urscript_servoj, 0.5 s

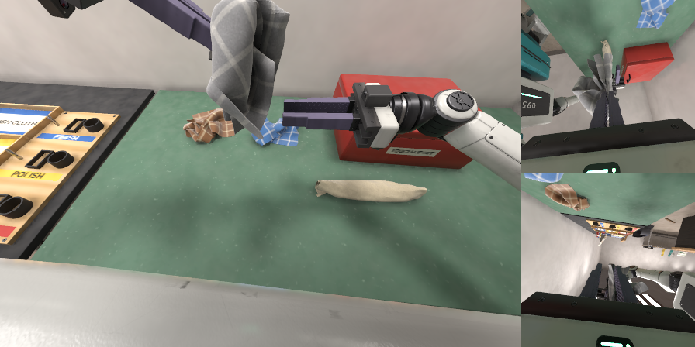R joints 56 53 -57 108 145 -43 -71, 444 -17 1052, 3 100 -8, -100 3 0, 30. L joints 105 59 -76 103 141 -68 -40, 419 89 1173, 2 -85 -53, 100 2 0, 4. Torso joints 309. Base. Head 6 54. Camera 143 8 1268, 58 6 -81, 10 -99 0
servoj([0.9736, 0.9306, -1.0015, 1.8826, 2.5233, -0.7536, -1.2342]) # right
rq_move(195) # right
servoj([1.8376, 1.0324, -1.3307, 1.8029, 2.4666, -1.1876, -0.6925]) # left
rq_move(247) # left
set_torso([0.309])
set_base([0.000, 0.000, 0.0000])
set_head([0.1008, 0.9494])

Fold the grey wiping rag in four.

servoj([0.8474, 1.0970, -0.9703, 2.0661, 2.5032, -0.5426, -1.2390]) # right
rq_move(164) # right
servoj([1.9116, 1.1108, -1.3991, 1.9909, 2.2026, -0.9583, -0.3061]) # left
rq_move(255) # left
set_base([0.000, 0.000, -0.0002])
